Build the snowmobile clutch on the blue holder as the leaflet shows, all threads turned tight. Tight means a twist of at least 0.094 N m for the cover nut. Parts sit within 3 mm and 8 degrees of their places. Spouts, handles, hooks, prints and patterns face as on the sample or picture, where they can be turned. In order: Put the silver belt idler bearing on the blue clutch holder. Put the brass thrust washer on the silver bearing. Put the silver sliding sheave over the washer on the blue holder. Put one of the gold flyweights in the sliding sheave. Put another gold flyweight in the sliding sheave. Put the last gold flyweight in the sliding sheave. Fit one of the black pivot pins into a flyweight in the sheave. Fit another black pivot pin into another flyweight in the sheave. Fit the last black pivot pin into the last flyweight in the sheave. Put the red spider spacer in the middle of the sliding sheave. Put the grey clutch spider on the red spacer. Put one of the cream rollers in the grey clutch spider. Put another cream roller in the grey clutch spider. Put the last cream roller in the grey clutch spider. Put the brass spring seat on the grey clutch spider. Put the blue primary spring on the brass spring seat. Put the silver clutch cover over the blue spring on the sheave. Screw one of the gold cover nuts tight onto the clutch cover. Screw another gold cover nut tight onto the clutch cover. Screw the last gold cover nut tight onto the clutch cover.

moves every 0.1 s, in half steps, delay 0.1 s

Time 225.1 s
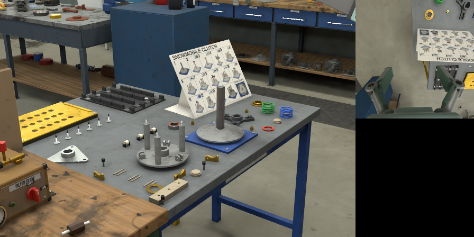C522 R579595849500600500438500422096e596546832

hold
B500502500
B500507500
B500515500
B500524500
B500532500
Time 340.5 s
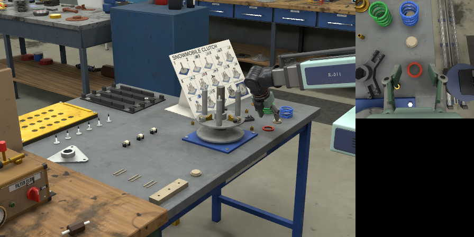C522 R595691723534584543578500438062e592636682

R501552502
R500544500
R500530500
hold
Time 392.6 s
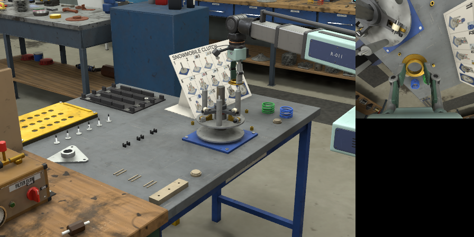C522 R560653735500600500464500593042e576598716

R425454361
R431470371
R445484396
R458496423
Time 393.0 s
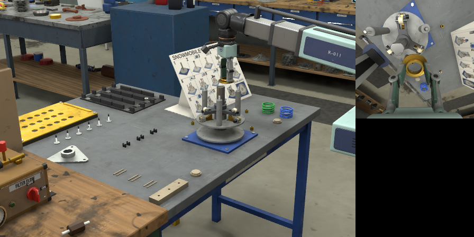C522 R548645713500600500464500593042e567591697

R476500456
R488502479
hold
hold
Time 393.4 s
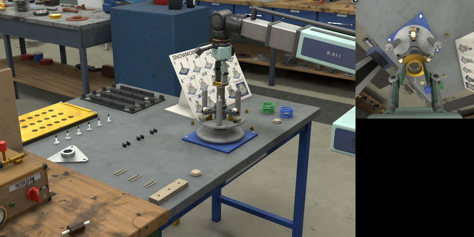C522 R543644704500600500464500593042e563591688

hold
R500506500
R503514500
R503522500
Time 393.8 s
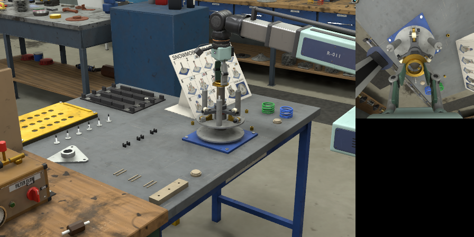C522 R543645703500600500464500593042e562591688

R503526500
R501536502
R500548500
R500566500
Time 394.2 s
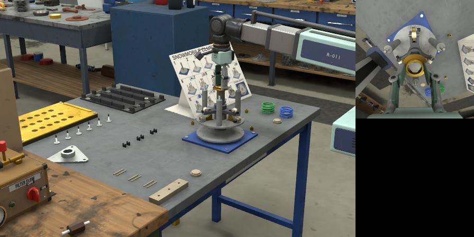C522 R543649704500600500464500593042e563594688

R500576500
R500568500
R500554500
R500538500
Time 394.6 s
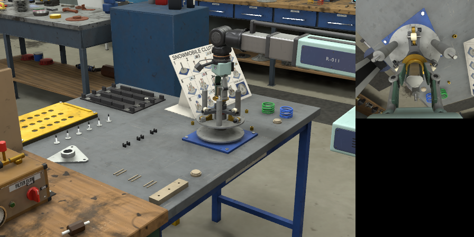C522 R543660704500600500464500593042e563603688

R500526500
R500516500
hold
hold
